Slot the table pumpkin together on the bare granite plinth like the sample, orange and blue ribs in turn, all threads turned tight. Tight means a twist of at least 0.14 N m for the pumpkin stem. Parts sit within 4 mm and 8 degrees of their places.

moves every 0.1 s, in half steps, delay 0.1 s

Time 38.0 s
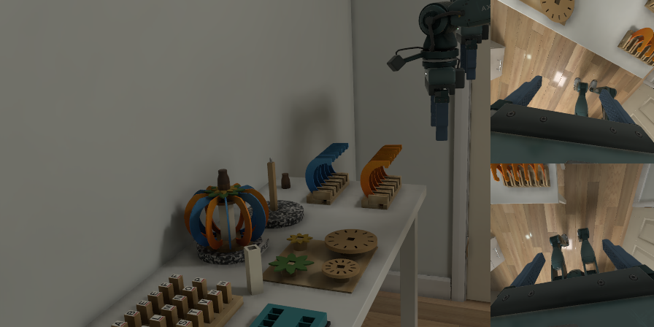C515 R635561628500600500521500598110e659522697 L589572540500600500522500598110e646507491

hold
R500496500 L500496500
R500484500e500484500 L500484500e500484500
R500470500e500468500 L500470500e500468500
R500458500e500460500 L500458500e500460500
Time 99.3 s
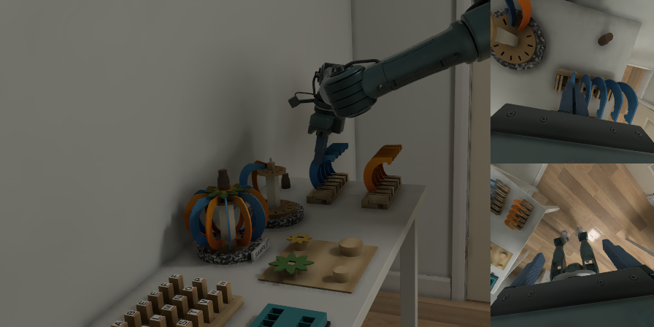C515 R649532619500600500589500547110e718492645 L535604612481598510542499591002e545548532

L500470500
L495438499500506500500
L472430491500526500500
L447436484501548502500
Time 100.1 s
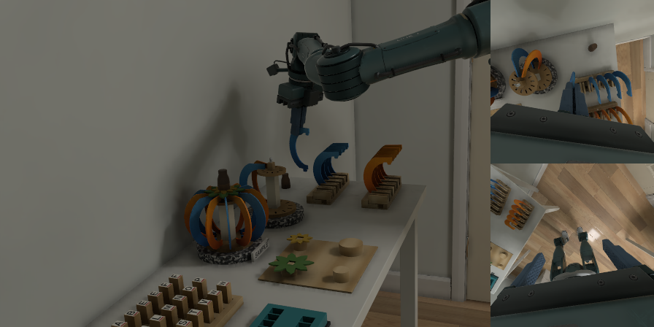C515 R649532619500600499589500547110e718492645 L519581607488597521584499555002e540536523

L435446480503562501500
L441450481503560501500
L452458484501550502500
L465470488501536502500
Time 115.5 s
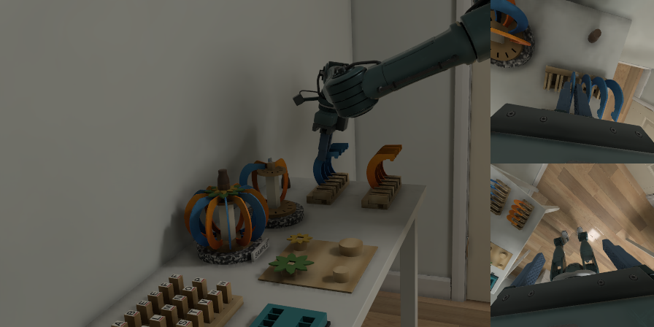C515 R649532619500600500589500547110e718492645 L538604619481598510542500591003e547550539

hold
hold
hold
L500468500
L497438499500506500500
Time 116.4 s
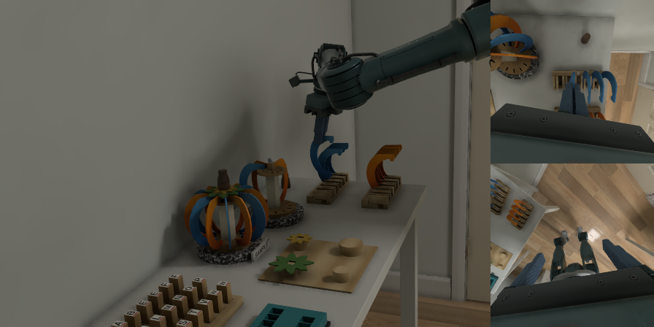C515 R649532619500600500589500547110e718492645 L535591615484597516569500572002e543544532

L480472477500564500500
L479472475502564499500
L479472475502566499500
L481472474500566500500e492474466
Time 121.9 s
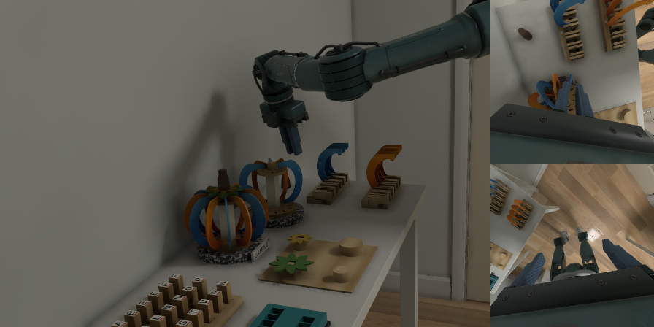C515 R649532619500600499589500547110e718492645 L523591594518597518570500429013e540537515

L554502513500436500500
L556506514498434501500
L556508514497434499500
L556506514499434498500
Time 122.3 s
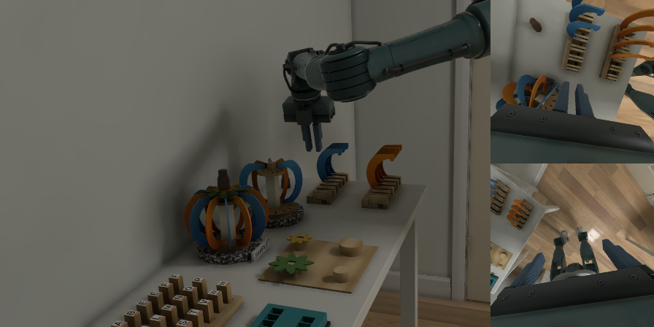C515 R649532619500600499589500546110e718492645 L535592597507597523596500471013e541537510

L555506512499434498500
L555506512499434498500
L557506511497434499500
L557506511497434499500e502514531
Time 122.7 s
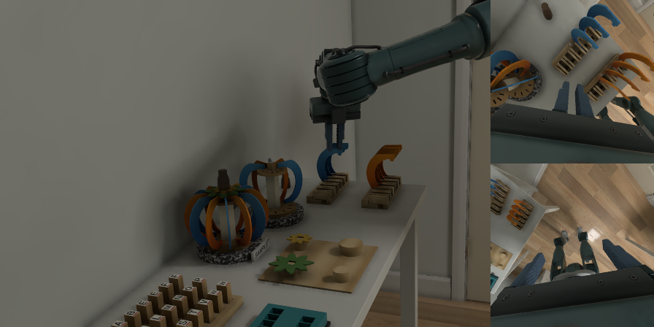C515 R649532619500600500589500547110e718492645 L547593600495597523598500521013e541540513

L556508509499432498500
L554506510500432500500
L556506509499434498500
L556506509499434498500
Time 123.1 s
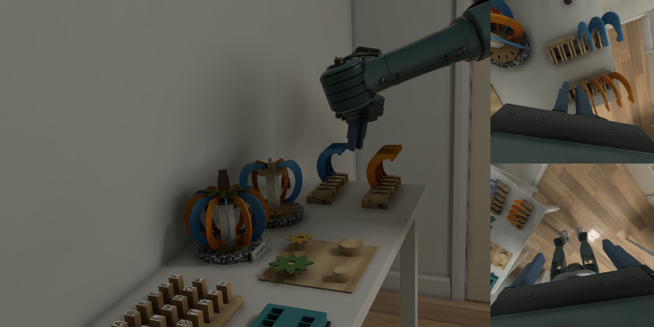C515 R649532619500600500589500547110e718492645 L560595603485597518575500566013e543545523

L553506509499438498500
L545506506499448498500
L533504506499462498500
L518502503500480500500
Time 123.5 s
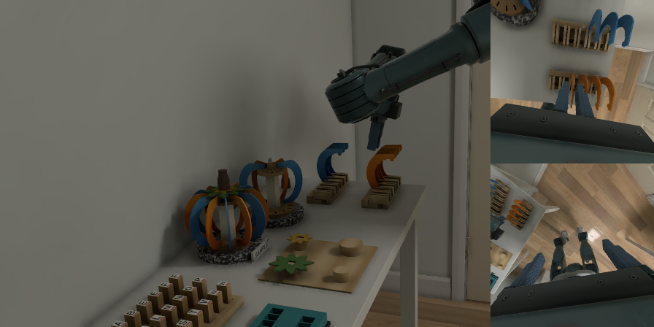C515 R649532619500600500589500547110e718492645 L569596605480598510544500590013e547552533

L504500500500494500500
hold
hold
hold
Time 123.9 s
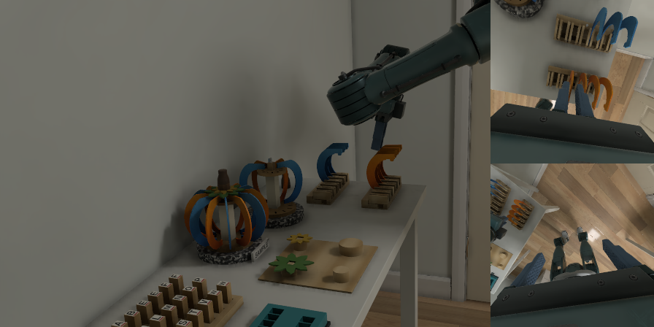C515 R649532619500600500589500547110e718492645 L570596605480598510542500591013e547552533

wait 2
L502518499
L502536499
L500540500
L501532502
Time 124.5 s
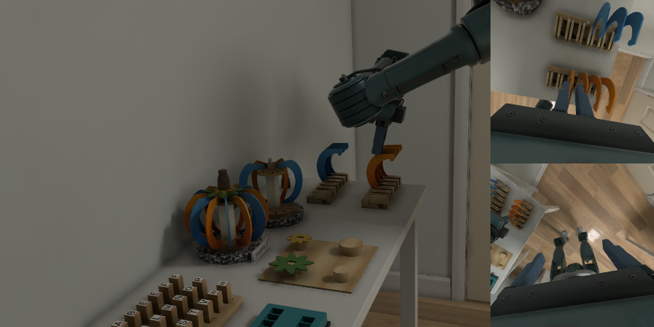C515 R649532619500600500589500547110e718492645 L570601604480598510542500591013e548554533

L500518500
L500506500
hold
L500500500500500500487
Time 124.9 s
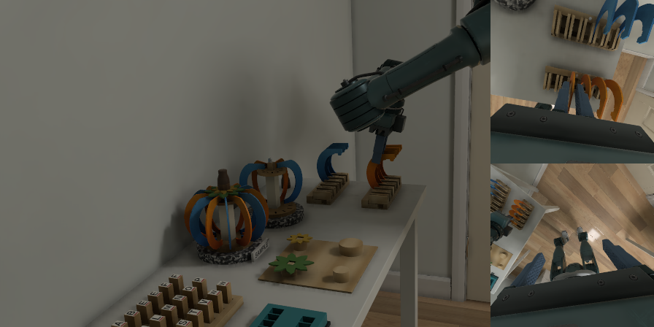C515 R649532619500600500589500546110e718492645 L570605605480598510542500591013e548555532

hold
hold
hold
hold
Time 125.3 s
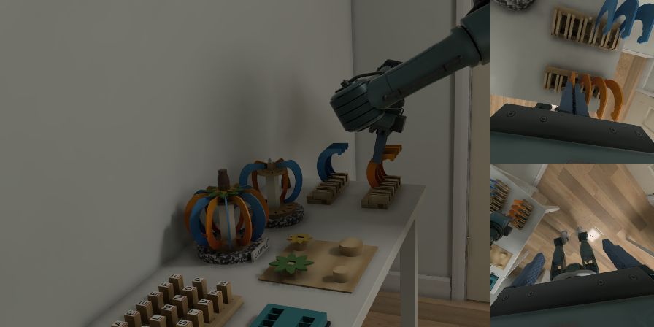C515 R649532619500600500589500547110e718492645 L570605605480598510542500591002e548555532

hold
L500468500
L495438499499506498500
L483444494499528498500
L469464490499552498500e476458466
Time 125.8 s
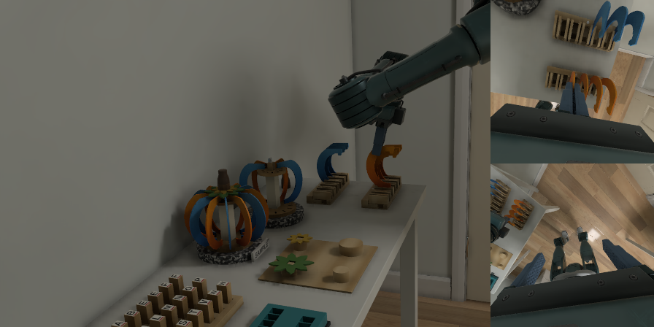C515 R649532619500600499589500547110e718492645 L569596604481598511546499589002e546551531

L464474489499562498500
L463476487499564498500
L463478487497566499500
L463478487497566499500
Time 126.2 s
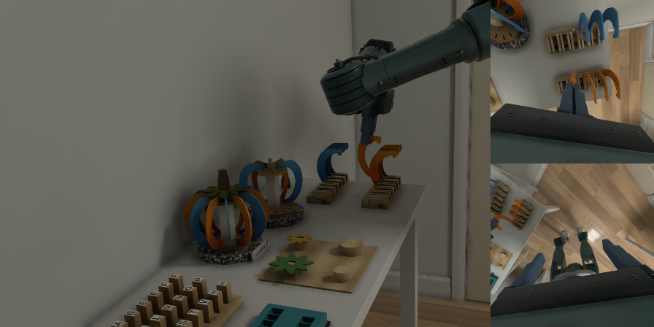C515 R649532619500600499589500547110e718492645 L561590601489598517582500558002e542543521

L462478485497566499500
L462478485497566499500
L462478485498566501500
L462478485498566501500
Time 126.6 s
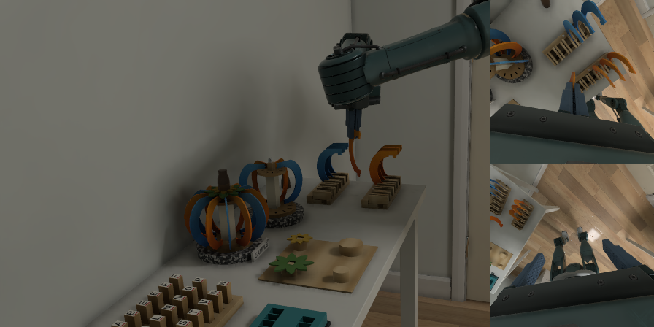C515 R649532619500600500589500547110e718492645 L553585598499598518599499511002e540537514

L462478485498566501500
L462478482498566501500
L462478482497566502500
L461478483497566502500
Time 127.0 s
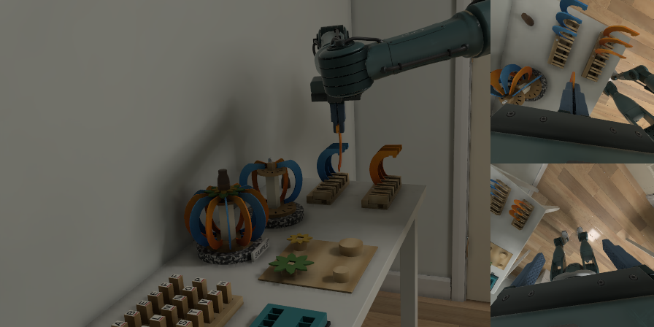C515 R649532619500600500589500547110e718492645 L545580594507599515592500462002e540534512

L461478483498566501500
L461478483499566503500
L461478483499566503500
L461480483498566504500
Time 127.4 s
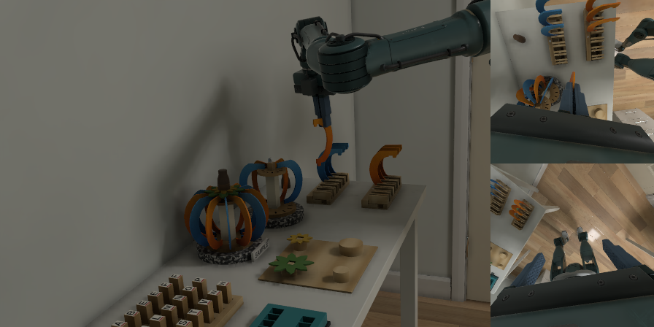C515 R649532619500600500589500547110e718492645 L536575590512599509562500422002e540533512

L461480483499566503500e497486511
L461480483499564503500
L467482487499552503500
L478488490499538503500
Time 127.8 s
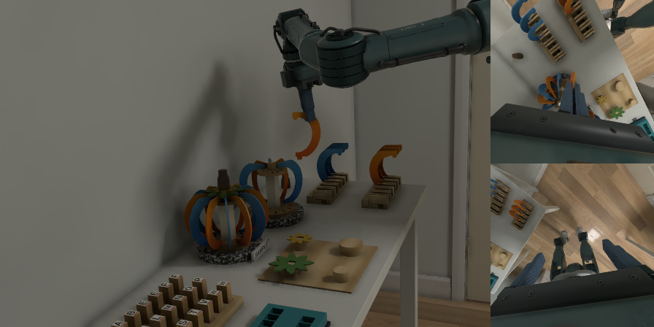C515 R649532619500600500589500547110e718492645 L528571586513599502519500402002e539530514

L488492495501520502500
L495498499500506500500
hold
hold
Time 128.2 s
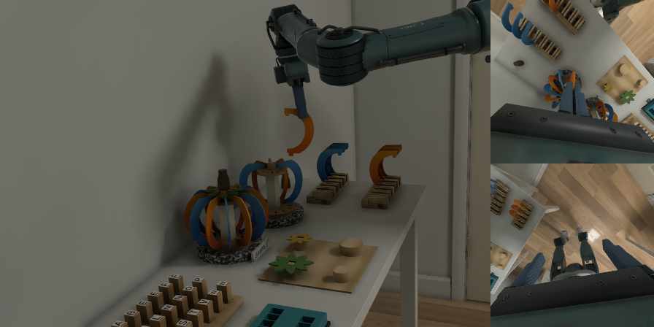C515 R649532619500600500589500547110e718492645 L525569585512599500506500400002e539530515

L496524500500500493500
L490550499501500486500
L486570499501500481500
L484578500502500483500
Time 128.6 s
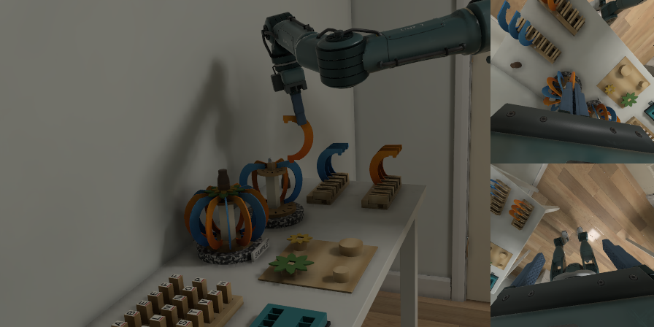C515 R649532619500600500589500547110e718492645 L524577585520598501506500400002e539533516

L486580499501500490500
L487574498
L490558499
L493540500
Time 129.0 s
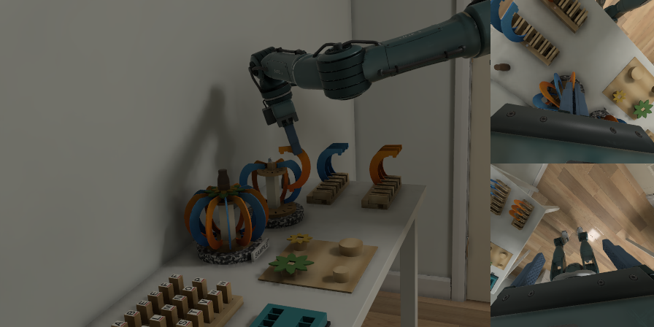C515 R649532619500600500589500547110e718492645 L521593585526597501506500400002e541538518

L498520501
hold
hold
hold
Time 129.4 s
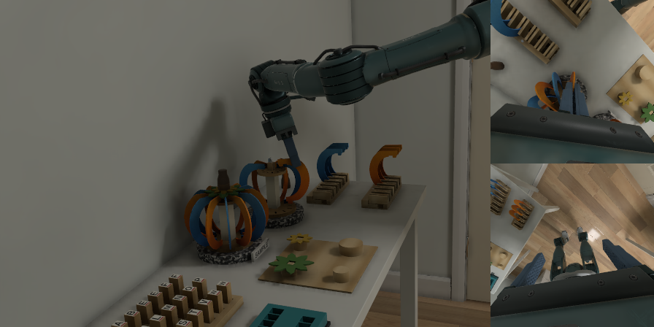C515 R649532619500600500589500546110e718492645 L520597585526597501506500400002e541539518

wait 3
L500506500
L500514500
L500516500
L500514500
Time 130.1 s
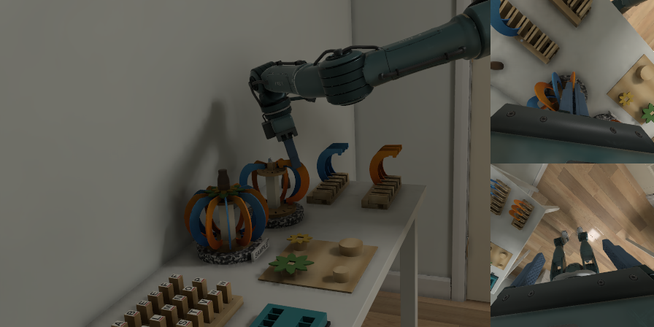C515 R649532619500600500589500547110e718492645 L520599585526597501506500400002e541540518

hold
hold
L500502500
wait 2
L500502500499500498511
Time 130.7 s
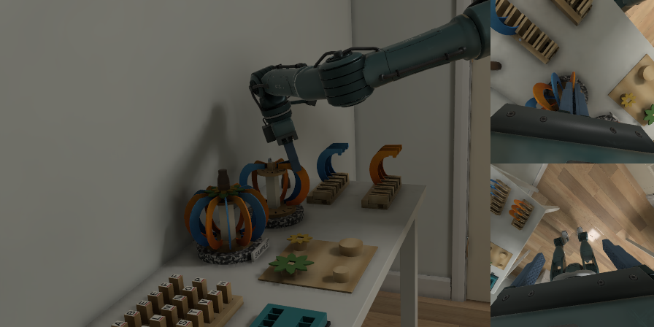C515 R649532619500600500589500547110e718492645 L520600585526597501506500400002e541540519

hold
hold
hold
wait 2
L500468500501498502500
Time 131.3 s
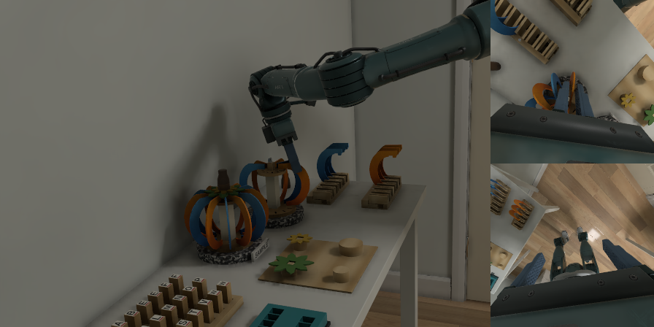C515 R649532619500600500589500547110e718492645 L520601585526596501506500400013e541541519

L502440503501492502500
L507448517500474500500
L516474528500454500500e496488498
L518494536500442500500
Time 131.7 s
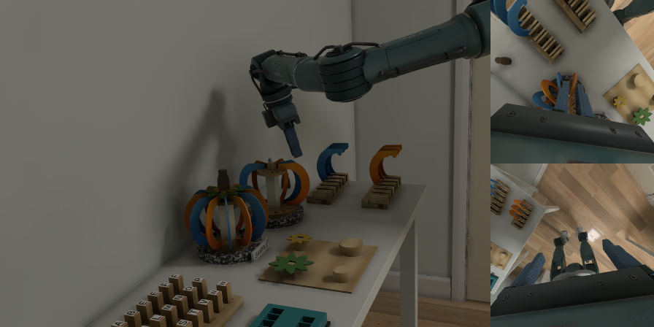C515 R649532619500600500589500546110e718492645 L522591588525597506525500403013e540537517

L519502537500436500500
L522506538500434500500
L519506537498434501500
L519504537498432501500
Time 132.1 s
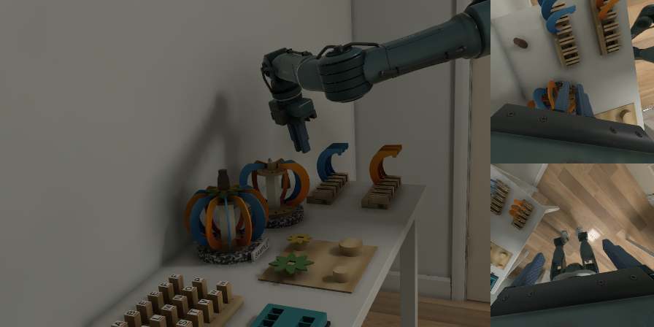C515 R649532619500600500589500547110e718492645 L526592597518597517568500427013e541538517

L519504537500432500500
L518506536500434500500
L518506536498434501500
L520506535498434501500
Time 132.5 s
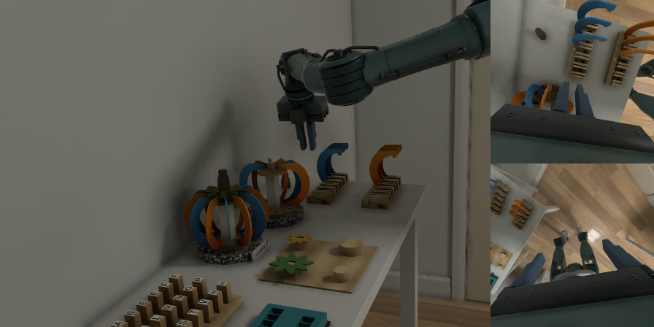C515 R649532619500600500589500547110e718492645 L530593605507597523595500470013e541540519

L520504535500434500500
L518504536500434500500e504506530
L517506534497432499500
L519506533499432498500
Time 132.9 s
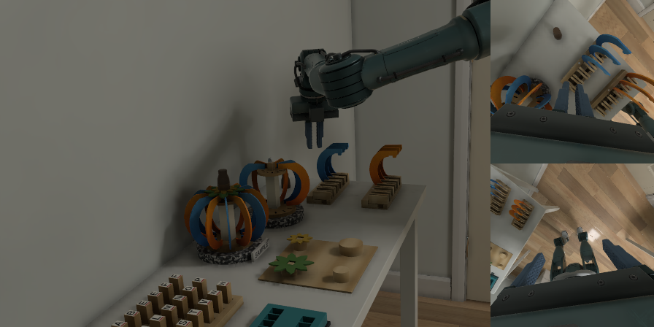C515 R649532619500600500589500547110e718492645 L534594613495597523598500520013e542542526

L519506533500434500500
L518504531500434500500
L518504531499434498500
L520504530499434498500
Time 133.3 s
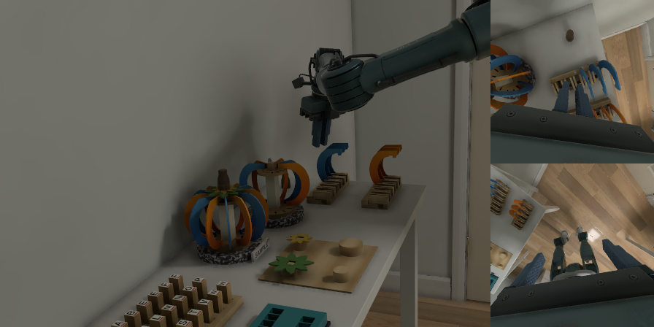C515 R649532619500600500589500547110e718492645 L538595620486597517576499565013e545546536

L520506530499436498500
L517504525500448500500
L512502516500462500500
L505500509500480500500
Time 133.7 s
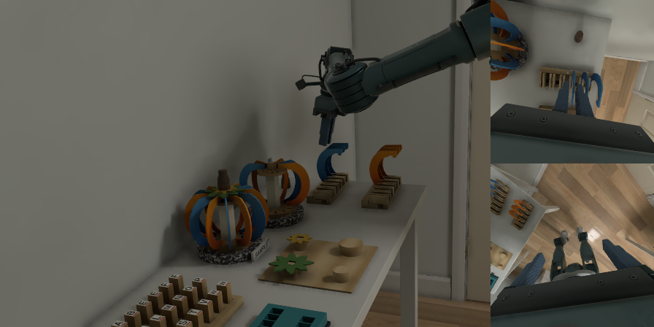C515 R649532619500600500589500547110e718492645 L541596625481598510545499590013e549549545

L502500503500494500500
hold
hold
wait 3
L500518500e499500498
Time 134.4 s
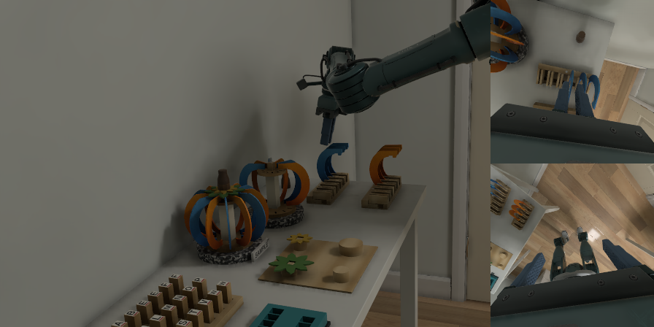C515 R649532619500600500589500547110e718492645 L542596626481598510542499591013e549549546

L500536500
L499538498
L502532499
L500520500
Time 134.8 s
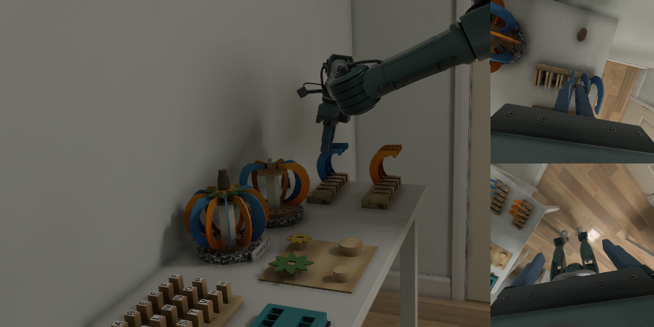C515 R649532619500600499589500547110e718492645 L542603626481598510542499591013e550551546

hold
hold
L500498500500500500487
hold
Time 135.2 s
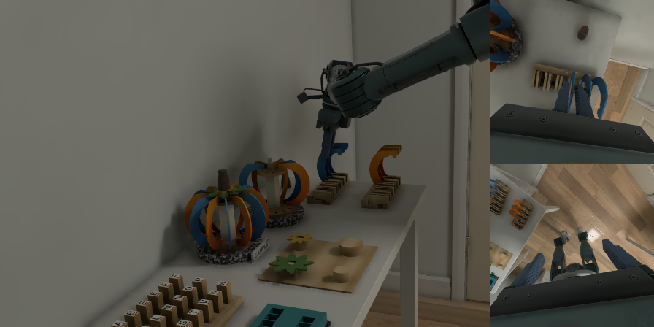C515 R649532619500600500589500546110e718492645 L542604626481598509542500591013e550551546

hold
L500500500
hold
hold
L500466500
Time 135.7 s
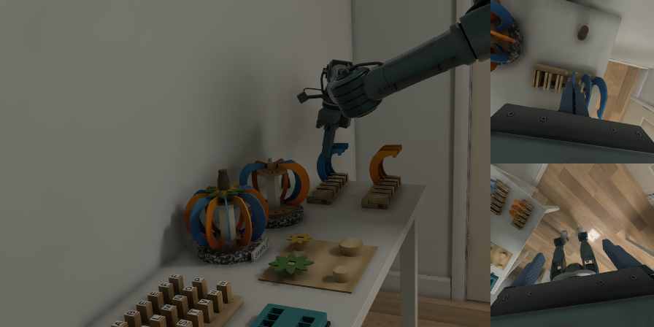C515 R649532619500600500589500547110e718492645 L542604626481598510542500591002e550551546

L500430500
L500406500500502500500
L498400497499508498500
L496408489499522498500
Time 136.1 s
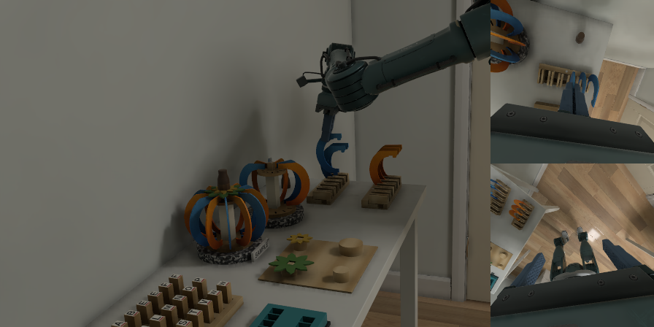C515 R649532619500600500589500547110e718492645 L542588626481598510544499590002e548545546

L494424481499538498500e479462480
L490450471496552498500e478468466
L487476466496562498500
L489490465496566498500
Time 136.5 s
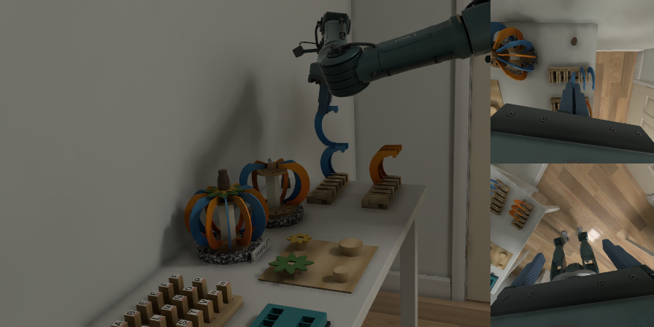C515 R649532619500600499589500547110e718492645 L540574620486598514570500571002e543539539

L489496465496568498500
L489496465496568498500
L488496463495568499500
L487496461495568499500
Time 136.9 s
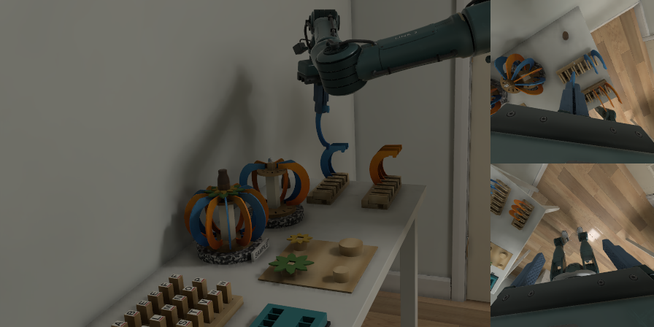C515 R649532619500600499589500547110e718492645 L538573612496599516596500527002e541537530

L489496460496568500500
L490496462496566500500
L488496463496566500500
L487496461496568500500
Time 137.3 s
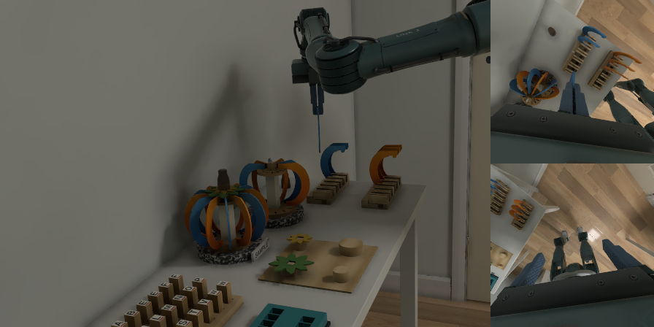C515 R649532619500600499589500547110e718492645 L536572604503599513597500476002e540535524

L486498460497568502500
L486496460498568504500
L486496460496568505500
L485496462496568505500
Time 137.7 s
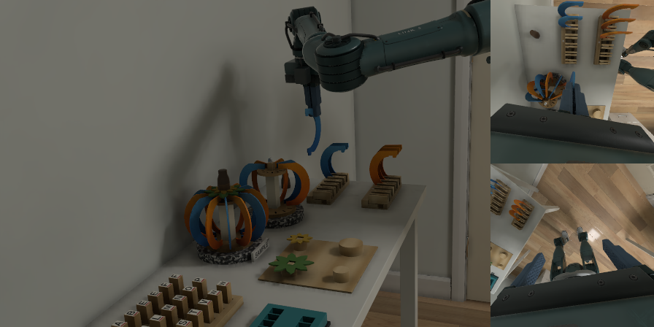C515 R649532619500600499589500547110e718492645 L533571595507600507572500431002e539533518

L485496462498568504500
L485496462498568504500e498484473
L484496461498568504500
L485494462499568503500
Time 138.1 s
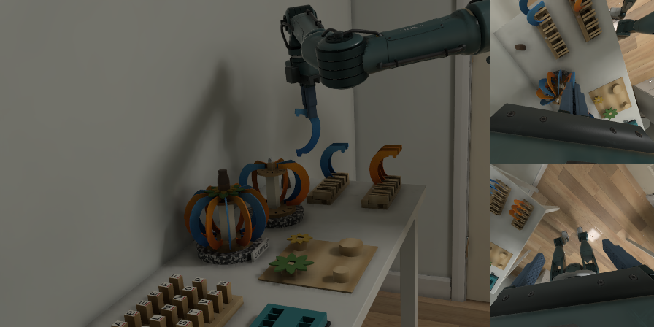C515 R649532619500600500589500547110e718492645 L530570586506600501528500404002e539530513

L485496462499568503500
L485496462500566504500
L484496463502564503500
L488504470502554503500
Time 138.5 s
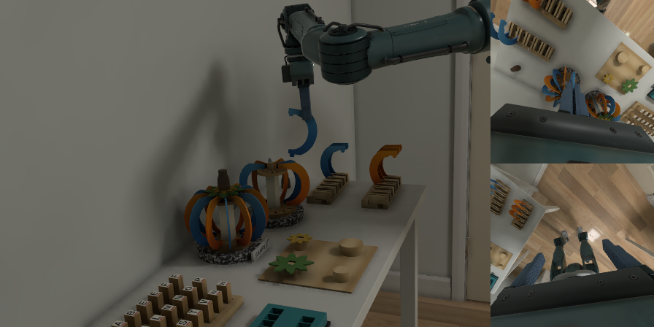C515 R649532619500600499589500547110e718492645 L527569578503600499478500403002e540528505

L491512480501538502500
L497510490500520500500
hold
hold
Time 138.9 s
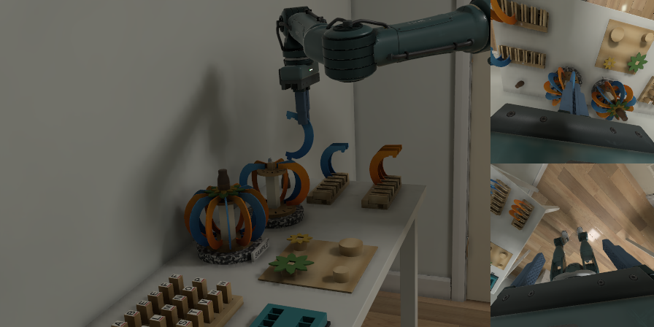C515 R649532619500600499589500547110e718492645 L525571574502600499455500411002e540527502

L493522504494500490500
L484546509488500479500
L481560511485500474500
L481564511486500476500
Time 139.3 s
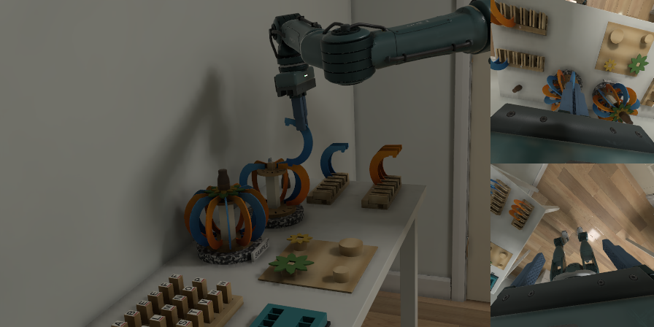C515 R649532619500600500589500547110e718492645 L523577575513599494455500411002e540531510

L483572510491500484500
L486576508497500495500
L489566504
L492546502
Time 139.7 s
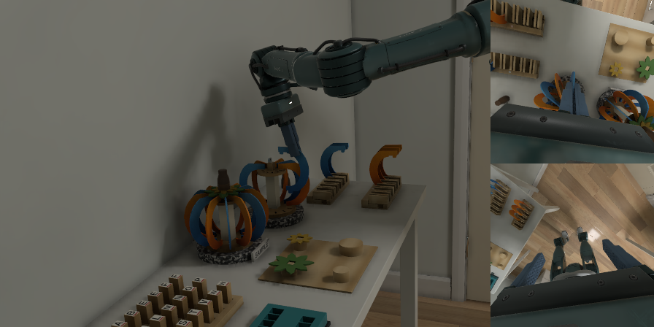C515 R649532619500600500589500547110e718492645 L519593577523597488455500411002e540537517

L498522501
L500506500500500500500
hold
hold
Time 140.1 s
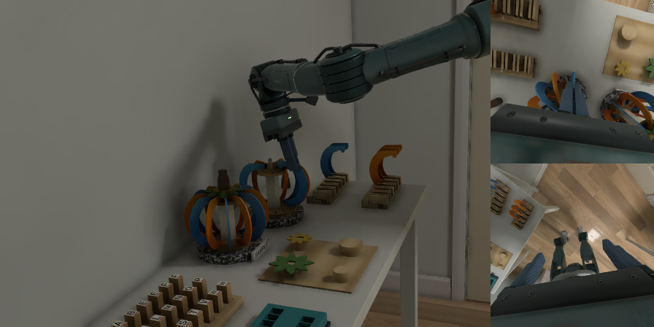C515 R649532619500600500589500547110e718492645 L519597577523597488455500411002e541539518

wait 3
L500504500
L500510500
L500514500e499498503
L500514500
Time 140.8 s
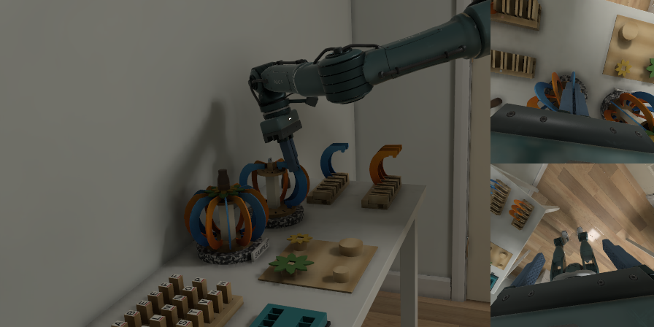C515 R649532619500600500589500547110e718492645 L519599577523597488455500411002e541539518

hold
L500502500
hold
hold
L500502500500500500511
